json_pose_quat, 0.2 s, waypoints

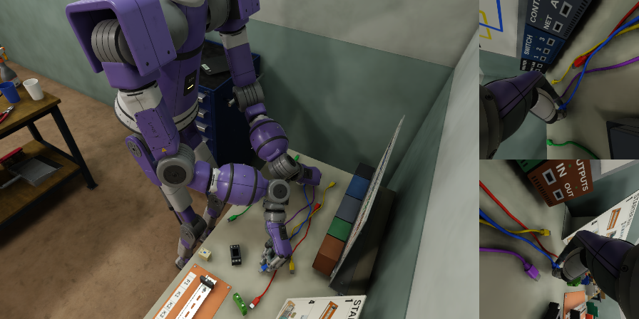R 433 -194 695, -23 -52 -82, 91 -41 0, 1, tips 15 35 124, 16 59 126, 6 44 68, -10 41 60. L 403 171 694, -25 52 -82, -90 -44 0, 2, tips 15 -34 124, 16 -58 126, 7 -44 68, -10 -40 60. Base. Camera 562 -591 1526, -36 62 -70, 85 52 2
{"right": {"position": [0.433, -0.194, 0.695], "rotation": [0.163, 0.800, 0.521, -0.252], "gripper": 0.001, "thumb": [0.015, 0.035, 0.124], "index": [0.016, 0.059, 0.126], "middle": [0.006, 0.044, 0.068], "ring": [-0.010, 0.041, 0.060]}, "left": {"position": [0.403, 0.171, 0.694], "rotation": [0.159, -0.809, 0.505, 0.256], "gripper": 0.002, "thumb": [0.015, -0.034, 0.124], "index": [0.016, -0.058, 0.126], "middle": [0.007, -0.044, 0.068], "ring": [-0.010, -0.040, 0.060]}, "base": [0.000, 0.000, 0.000]}

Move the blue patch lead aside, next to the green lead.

{"right": {"position": [0.430, -0.195, 0.726], "rotation": [0.168, 0.791, 0.533, -0.250], "gripper": 0.000, "thumb": [0.016, 0.043, 0.123], "index": [0.017, 0.051, 0.123], "middle": [0.006, 0.044, 0.065]}, "left": {"position": [0.401, 0.174, 0.725], "rotation": [0.162, -0.802, 0.516, 0.253], "gripper": 0.000, "thumb": [0.016, -0.041, 0.122], "index": [0.017, -0.051, 0.124], "middle": [0.007, -0.044, 0.065], "ring": [-0.010, -0.041, 0.059]}}
